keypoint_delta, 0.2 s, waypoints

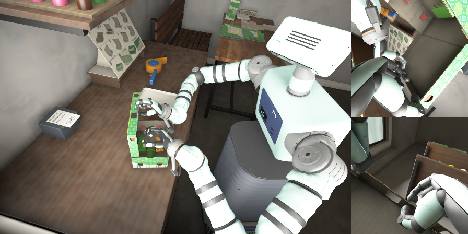R -117 515 530, -95 8 -30, -8 -100 0, 5, tips 15 27 91, 15 51 92, 5 37 55. L -76 537 424, -100 -7 2, -1 -9 -100, 18, tips 14 -17 90, 14 -58 91, 5 -37 62. Base. Camera 725, 6 71 70, 100 -8 0

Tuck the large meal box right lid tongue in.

R526500510500514499499471498t498484500i498516499m500500505 L502505496501484517503492507t501499501i500499500m500500501 B500500500
